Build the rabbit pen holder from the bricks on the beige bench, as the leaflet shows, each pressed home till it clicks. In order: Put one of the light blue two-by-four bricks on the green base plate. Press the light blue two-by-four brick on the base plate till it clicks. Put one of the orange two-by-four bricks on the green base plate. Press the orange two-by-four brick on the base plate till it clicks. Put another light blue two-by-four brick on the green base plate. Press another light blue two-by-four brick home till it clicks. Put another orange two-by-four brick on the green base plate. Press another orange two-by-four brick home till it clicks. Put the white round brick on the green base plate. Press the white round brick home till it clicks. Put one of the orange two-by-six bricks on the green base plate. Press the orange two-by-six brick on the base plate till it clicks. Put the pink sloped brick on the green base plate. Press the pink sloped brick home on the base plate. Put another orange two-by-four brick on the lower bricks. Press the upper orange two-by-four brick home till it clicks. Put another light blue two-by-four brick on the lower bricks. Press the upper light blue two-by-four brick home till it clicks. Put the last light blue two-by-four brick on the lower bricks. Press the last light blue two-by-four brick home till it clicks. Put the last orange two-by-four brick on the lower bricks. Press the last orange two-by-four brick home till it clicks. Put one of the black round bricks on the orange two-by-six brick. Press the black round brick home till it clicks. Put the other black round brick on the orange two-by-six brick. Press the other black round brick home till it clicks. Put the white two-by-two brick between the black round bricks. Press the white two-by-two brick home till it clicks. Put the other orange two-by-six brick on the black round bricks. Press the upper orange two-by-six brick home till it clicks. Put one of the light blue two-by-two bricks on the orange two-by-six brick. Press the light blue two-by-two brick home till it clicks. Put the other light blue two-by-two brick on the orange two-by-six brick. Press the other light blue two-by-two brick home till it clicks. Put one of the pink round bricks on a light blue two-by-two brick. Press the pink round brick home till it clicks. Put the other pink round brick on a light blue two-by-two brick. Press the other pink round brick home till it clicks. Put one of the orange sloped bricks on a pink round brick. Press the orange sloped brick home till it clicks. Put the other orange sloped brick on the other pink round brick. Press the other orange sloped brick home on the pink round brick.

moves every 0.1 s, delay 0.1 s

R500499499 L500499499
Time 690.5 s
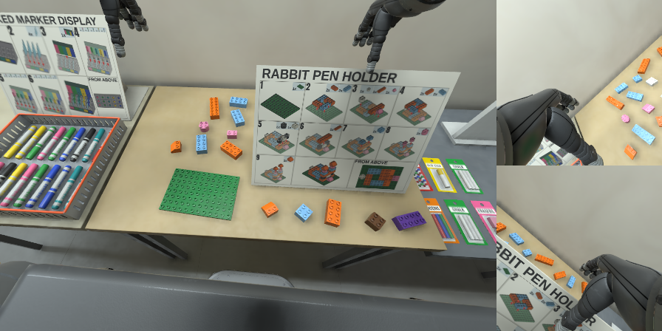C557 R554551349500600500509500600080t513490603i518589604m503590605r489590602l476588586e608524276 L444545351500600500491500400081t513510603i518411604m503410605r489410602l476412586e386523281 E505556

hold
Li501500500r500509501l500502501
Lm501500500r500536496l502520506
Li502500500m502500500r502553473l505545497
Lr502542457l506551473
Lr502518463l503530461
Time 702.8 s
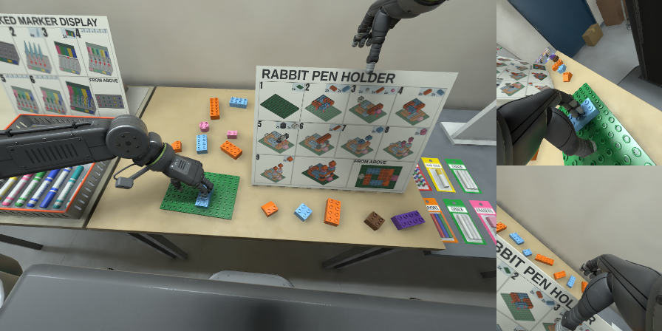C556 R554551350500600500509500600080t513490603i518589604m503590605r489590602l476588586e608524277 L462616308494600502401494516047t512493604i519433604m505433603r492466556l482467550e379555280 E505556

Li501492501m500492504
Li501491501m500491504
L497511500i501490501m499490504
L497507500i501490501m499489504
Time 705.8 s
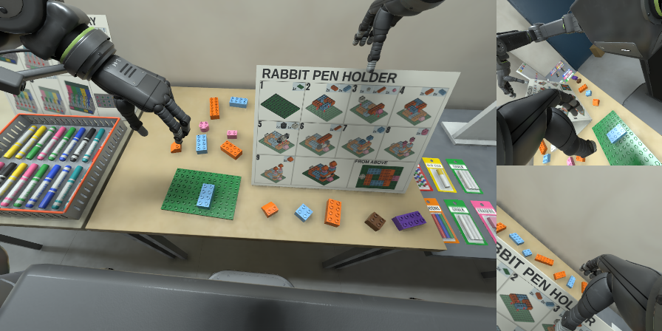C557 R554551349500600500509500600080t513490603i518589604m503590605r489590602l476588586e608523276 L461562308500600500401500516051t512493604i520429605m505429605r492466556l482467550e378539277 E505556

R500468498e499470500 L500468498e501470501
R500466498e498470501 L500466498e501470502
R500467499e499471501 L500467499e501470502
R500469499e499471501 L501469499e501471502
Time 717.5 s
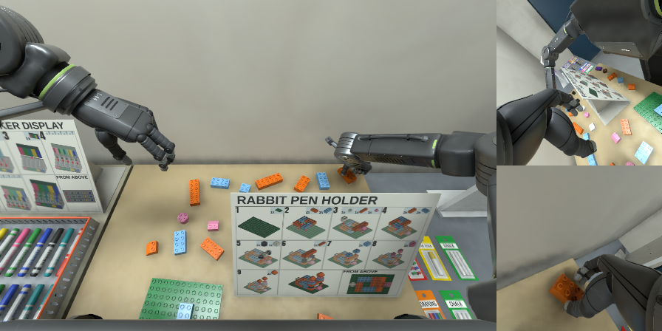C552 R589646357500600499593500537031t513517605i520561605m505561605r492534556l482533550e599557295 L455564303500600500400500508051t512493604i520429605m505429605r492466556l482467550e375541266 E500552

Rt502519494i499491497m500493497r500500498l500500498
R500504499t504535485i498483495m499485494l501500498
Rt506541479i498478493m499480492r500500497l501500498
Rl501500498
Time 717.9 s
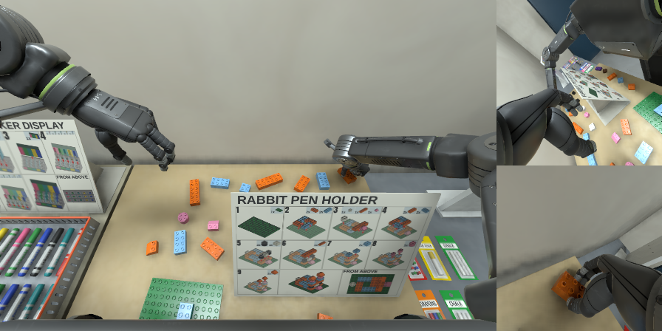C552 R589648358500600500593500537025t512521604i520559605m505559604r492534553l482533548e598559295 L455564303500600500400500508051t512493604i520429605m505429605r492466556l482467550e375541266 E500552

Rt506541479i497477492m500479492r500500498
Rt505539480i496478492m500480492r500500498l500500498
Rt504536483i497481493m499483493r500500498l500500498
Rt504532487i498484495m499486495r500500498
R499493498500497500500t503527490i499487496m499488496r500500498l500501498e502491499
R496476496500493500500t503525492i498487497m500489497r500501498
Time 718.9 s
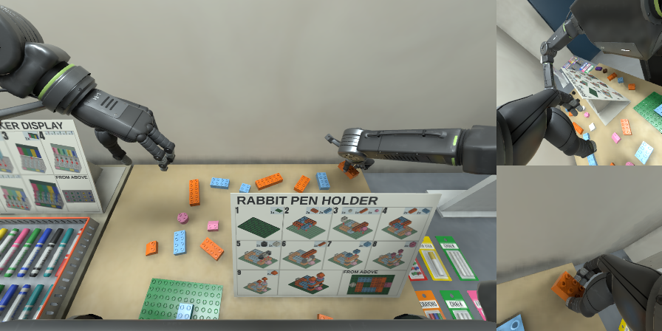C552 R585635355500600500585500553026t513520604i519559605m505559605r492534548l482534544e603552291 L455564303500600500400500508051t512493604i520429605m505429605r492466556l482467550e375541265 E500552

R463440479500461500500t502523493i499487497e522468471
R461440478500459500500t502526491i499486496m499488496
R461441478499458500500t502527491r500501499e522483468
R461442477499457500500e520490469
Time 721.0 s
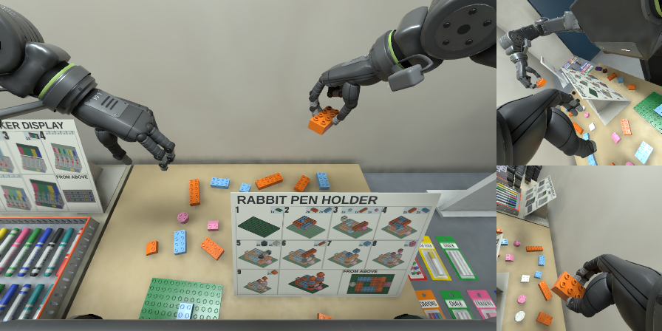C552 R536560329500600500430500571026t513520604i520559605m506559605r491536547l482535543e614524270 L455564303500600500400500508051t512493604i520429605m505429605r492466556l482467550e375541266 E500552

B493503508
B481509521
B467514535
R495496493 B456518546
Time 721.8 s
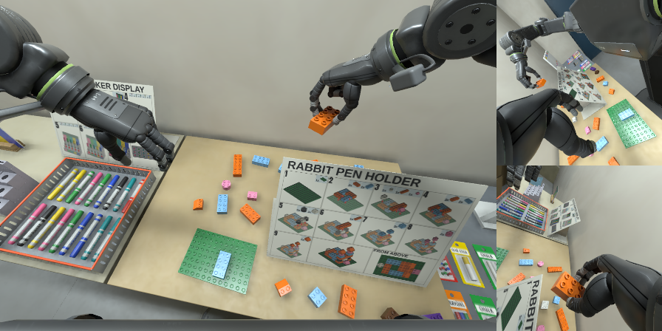C552 R536560328500600500430500571026t513520604i520559605m506559605r491536547l482535543e617524270 L455564303500600500400500508051t512493604i520429605m505429605r492466556l482467550e378541272 E500552

Rt503524492 B463515539
B475510527
B489505512
R504502503
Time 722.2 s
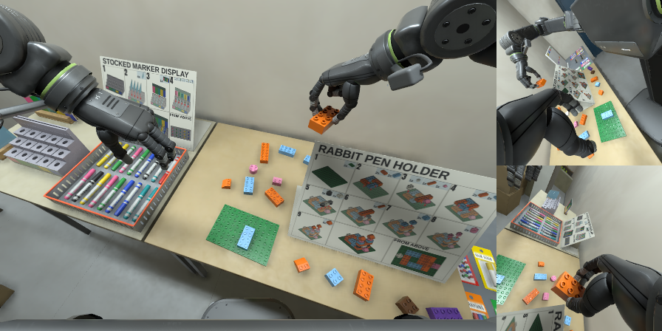C551 R536560329501600501430500571026t513520604i520559605m506559605r491536547l482535543e615524272 L455564304500600500400500508051t512493604i520429605m505429605r492466556l482467550e377541269 E500552

hold
hold
hold
hold
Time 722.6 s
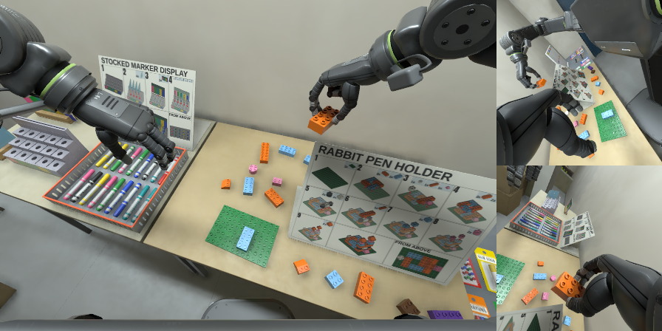C552 R536560329500600500430500571026t513520604i520559605m506559605r491536547l482535543e613524269 L455564303500600499400500508051t512493604i520429605m505429605r492466556l482467550e375541265 E500552

hold
hold
hold
R491512495500492500500
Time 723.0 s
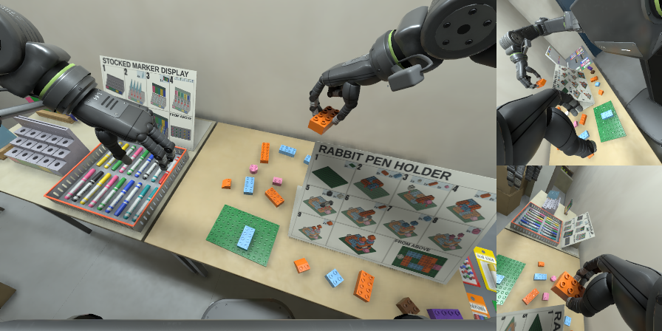C552 R536560329500600500430500571026t513520604i520559605m506559605r491536547l482535543e614524270 L455564303500600500400500508051t512493604i520429605m505429605r492466556l482467550e375541266 E500552

R481525488500484500500
R470538482500474500500
R465546480500468500500
R462550480500463501500e485515530
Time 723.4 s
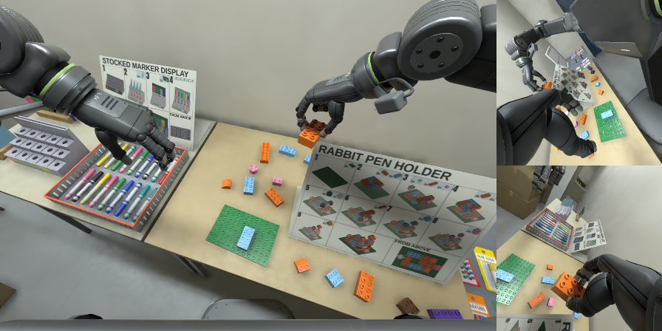C552 R529568325501600500418500557026t513520604i520559605m506559605r491536547l482535543e613526273 L455564303500600500400500508051t512493604i520429605m505429605r492466556l482467550e375541266 E500552

R461552479500461501500
R462551479500459501500
R462549479500459501500
R463548479500459501500
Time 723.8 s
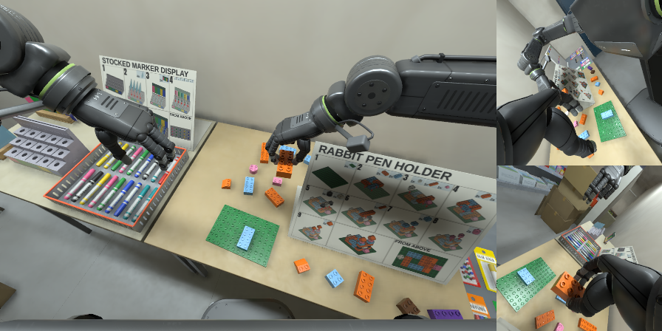C552 R517585319501600500401501516026t513520604i520559605m506559605r491536547l482535543e607532283 L455564303500600500400500508051t512493604i520429605m505429605r492466556l482467550e375541266 E500552

R463548479500459501500
R464548479500459501500e459534538
R463548480500459501500e454534536
R463549480500459501500e448535534
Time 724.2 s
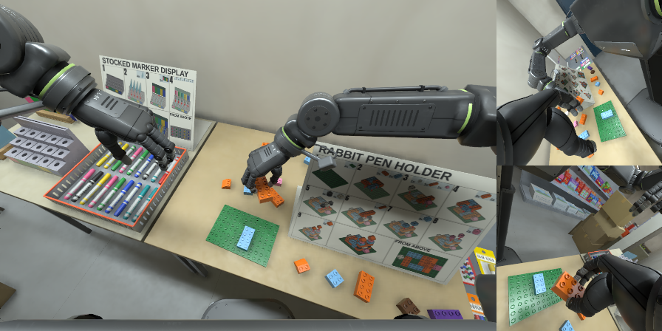C552 R505601313501600500405501469026t513520604i520559605m506559605r491536547l482535543e596542296 L455564303500600500400500508051t512493604i520429605m505429605r492466556l482467550e375541266 E500552

R463549479500459501500e443536530
R463551479500459501500
R464552479500460501500
R466553480501463501500
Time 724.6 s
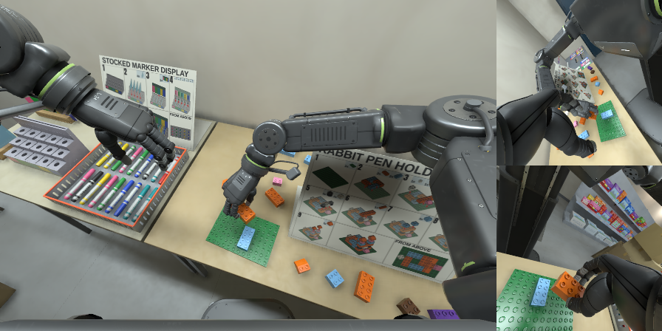C552 R492618307500600499429500430026t513520604i520559605m506559605r491536547l482535543e579553307 L455564303500600500400500508051t512493604i520429605m505429605r492466556l482467550e375541266 E500552

R470551482501468500500e443535507
R479543487501477500500e457528502
R489533492501485500500e472521499
R496521496e485512499
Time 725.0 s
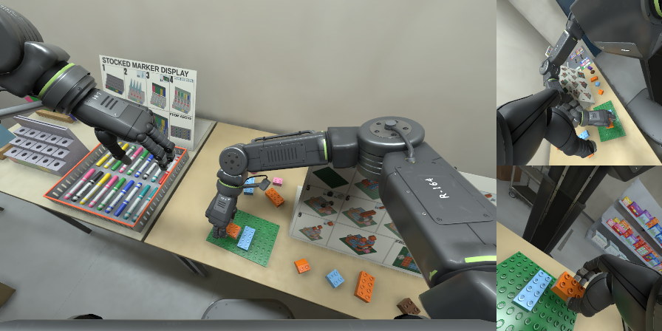C552 R483634301500600499457500410026t513520604i520559605m506559605r491536547l482535543e560566310 L455564303500600500400500508051t512493604i520429605m505429605r492466556l482467550e376541266 E500552

R500512498
hold
hold
hold
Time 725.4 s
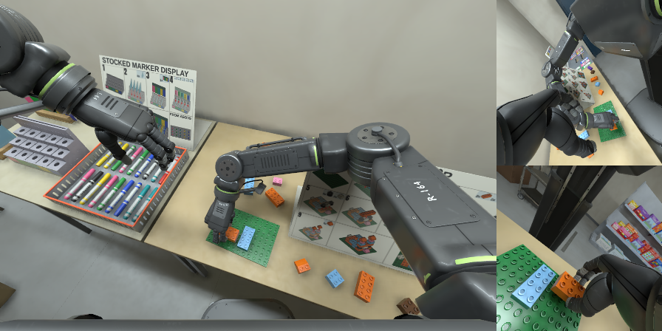C552 R482638301500600500461500408026t513520604i520559605m506559605r491536547l482535543e556569310 L455564303500600500400500508051t512493604i520429605m505429605r492466556l482467550e375541266 E500552

hold
hold
hold
R502500499
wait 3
R502499498500500501500
R503499497500500502500
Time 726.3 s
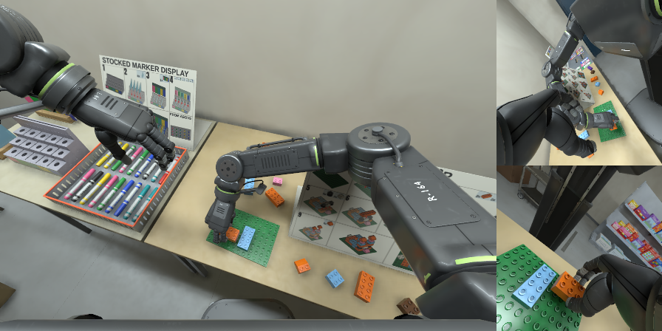C552 R483639301500600500461500408026t513520604i520559605m506559605r491536547l482535543e557569310 L455564303500600500400500508051t512493604i520429605m505429605r492466556l482467550e375541266 E500552

R503503497
R503507497
R502512498
R501513498
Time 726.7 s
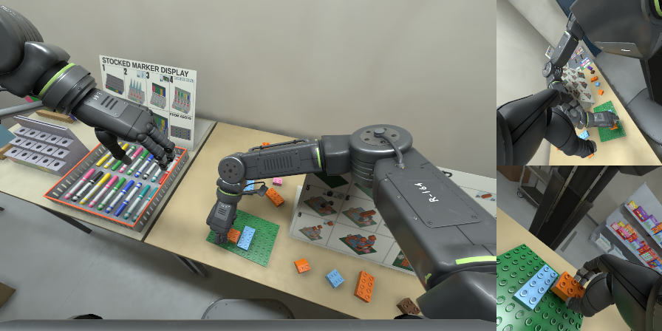C552 R483640301499600500461500408026t513520604i520559605m506559605r491536547l482535543e558570310 L455564303500600500400500508051t512493604i520429605m505429605r492466556l482467550e375541266 E500552

R502511498
R503508498
hold
R503503499
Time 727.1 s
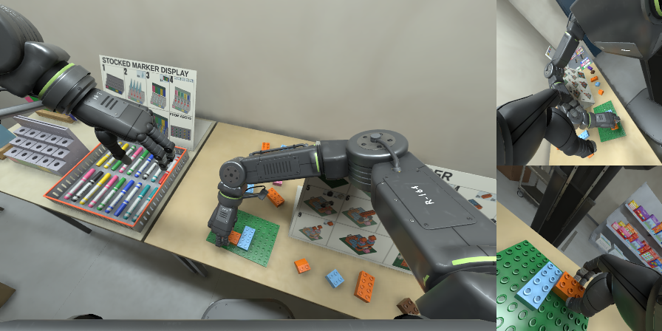C552 R484644300499600500461499408026t513520604i520559605m506559605r491536547l482535543e558572309 L455564303500600500400500508051t512493604i520429605m505429605r492466556l482467550e375541266 E500552

R502503499
R501504499
R501504499
hold
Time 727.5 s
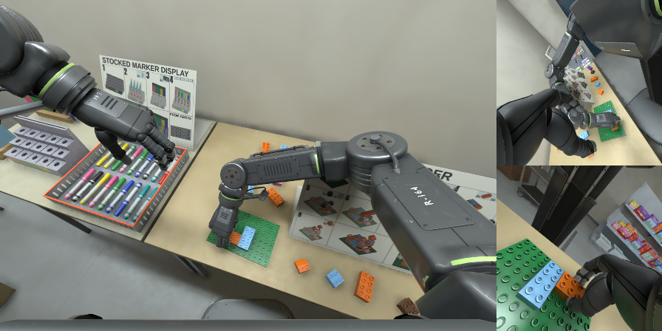C552 R484645300499600500461499408026t513520604i520559605m506559605r491536547l482535543e558573309 L455564303500600500400500508051t512493604i520429605m505429605r492466556l482467550e375541266 E500552

hold
R501500499t502519495i499491498m499491497
R501499499t501507499i500497499m500497499
Rt500499500i500501500m500501500
Rt500499500i500501500
R501497499t500499500i500502500m500502500
R501494499t500498500i500502500m500502500
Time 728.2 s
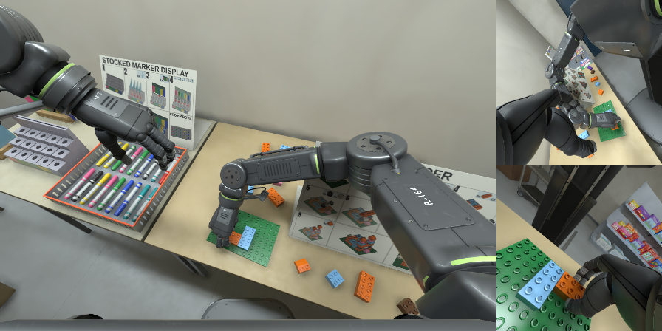C552 R484645300499600500461500408030t513518605i520560605m506560605r491536547l482535543e558573309 L455564303500600500400500508051t512493604i520429605m505429605r492466556l482467550e375541266 E500552

R501489499t500494500i500505500m500505500r500499501l500499501
R502485501t500496500i500503500m500503500r500498502l500500502
R505486508503500498500t500493500i500507500m500508500r500499505l500500503e502487503
R508488516505500497500t500494500i500507500r500499504l500499502e500484504
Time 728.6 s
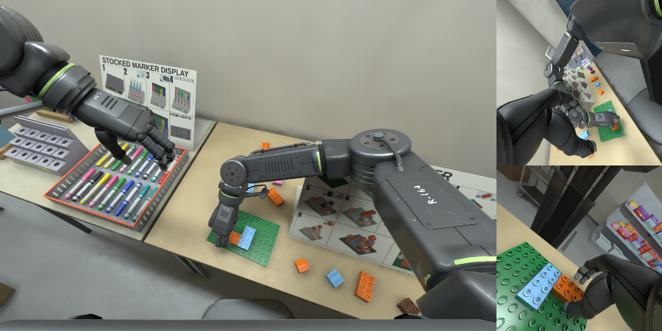C552 R484641300499600500461500408039t513513605i520565605m506565605r492534548l481535544e558572309 L455564303500600500400500508051t512493604i520429605m505429605r492466556l482467550e375541266 E500552

R510494519507500496500t500495500l501498504
R509498517506500497500r500500502
R506502511r500500502l501499503
R504505505502500499500
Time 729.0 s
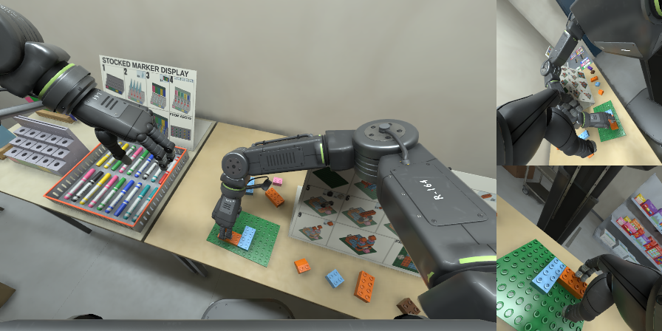C552 R487640306502600507461507408050t513508605i520571605m506571605r492534553l482533548e559567310 L455564303500600500400500508051t512493604i520429605m505429605r492466556l482467550e375541266 E500552

R502507501r500500502
R501509499l500500501
R501511499
R501514499r500500501
